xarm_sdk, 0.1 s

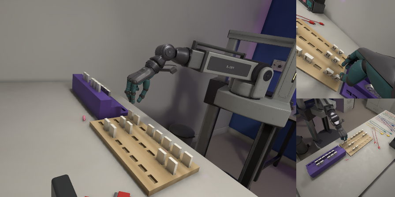R 598 -324 934, 5 -3 -100, 95 -31 5, 19, tips 15 31 122, 24 64 122, 6 65 123, -8 31 78, -18 32 70. Base. Camera 1192 92 1200, -81 -49 -33, -56 81 17
arm.set_servo_cartesian([597.6, -323.9, 933.7, 177.1, 0.6, 71.6])
arm.set_gripper_position(170)
arm.move_thumb(14.6, 30.8, 121.6)
arm.move_index(23.9, 64.1, 122.5)
arm.move_middle(6.1, 64.7, 123.1)
arm.move_ring(-8.5, 31.3, 78.5)
arm.move_little(-18.1, 32.3, 70.5)
base.move(0.0, 0.0, 0.0)

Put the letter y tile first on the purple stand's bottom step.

arm.set_servo_cartesian([603.9, -299.8, 905.9, 177.7, -0.1, 72.0])
arm.move_thumb(14.7, 30.6, 121.7)
arm.move_index(23.9, 64.2, 122.5)
arm.move_middle(6.1, 64.1, 123.0)
arm.move_ring(-8.5, 31.1, 77.9)
arm.move_little(-17.4, 32.9, 71.1)
